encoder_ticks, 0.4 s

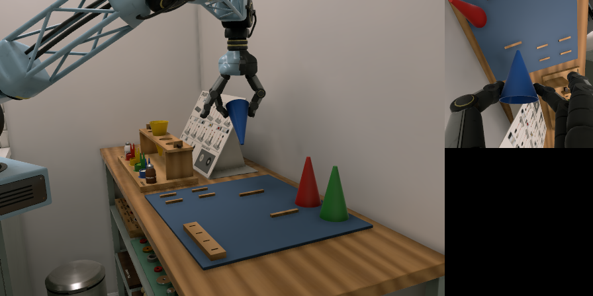R joints 60 58 80 89 -56 81 -107, 748 -197 248, 1 3 -100, -64 77 2, 53, tips 0 -39 176, 30 103 173, 0 37 178, -30 95 176. Torso joints 525. Base. Camera -261 -901 411, 78 59 -22, 60 -80 -4
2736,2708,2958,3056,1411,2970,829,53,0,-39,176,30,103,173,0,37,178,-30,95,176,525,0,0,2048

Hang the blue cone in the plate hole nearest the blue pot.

2797,2685,3020,3218,1402,2705,1078,38,0,-27,173,30,100,175,0,18,174,-30,94,176,525,0,0,2048
